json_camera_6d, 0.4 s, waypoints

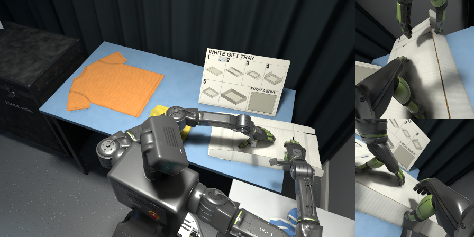R 495 166 1204, 8 33 94, 26 -92 30, 66, tips 17 8 125, 21 90 125, 4 89 125, -12 90 122, -27 92 108. L 388 138 1309, -2 62 78, -98 15 -14, 96, tips 13 37 105, 18 -132 105, 2 -147 105, -13 -131 104, -31 -125 83. Base. Camera 1892, 1 -63 -78
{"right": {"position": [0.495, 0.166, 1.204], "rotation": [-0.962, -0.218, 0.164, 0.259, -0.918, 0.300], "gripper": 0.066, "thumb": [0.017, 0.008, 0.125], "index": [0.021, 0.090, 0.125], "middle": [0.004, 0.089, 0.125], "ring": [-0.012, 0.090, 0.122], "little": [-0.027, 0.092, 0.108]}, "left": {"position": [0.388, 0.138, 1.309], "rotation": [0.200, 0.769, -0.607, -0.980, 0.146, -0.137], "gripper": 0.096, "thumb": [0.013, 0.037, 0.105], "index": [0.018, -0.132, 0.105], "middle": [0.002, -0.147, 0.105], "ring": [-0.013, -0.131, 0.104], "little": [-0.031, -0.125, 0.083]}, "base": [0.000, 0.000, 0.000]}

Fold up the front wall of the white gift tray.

{"right": {"position": [0.489, 0.179, 1.190], "rotation": [-0.962, -0.223, 0.160, 0.263, -0.918, 0.296], "gripper": 0.063, "thumb": [0.020, 0.011, 0.125], "index": [0.021, 0.089, 0.125], "middle": [0.004, 0.088, 0.125], "ring": [-0.012, 0.090, 0.122], "little": [-0.028, 0.092, 0.108]}, "left": {"position": [0.386, 0.146, 1.317], "rotation": [0.197, 0.768, -0.609, -0.980, 0.133, -0.150], "gripper": 0.096, "thumb": [0.015, 0.036, 0.106], "index": [0.021, -0.130, 0.107], "middle": [0.002, -0.140, 0.111], "ring": [-0.013, -0.131, 0.104], "little": [-0.031, -0.125, 0.084]}, "base": [0.000, 0.000, 0.000]}
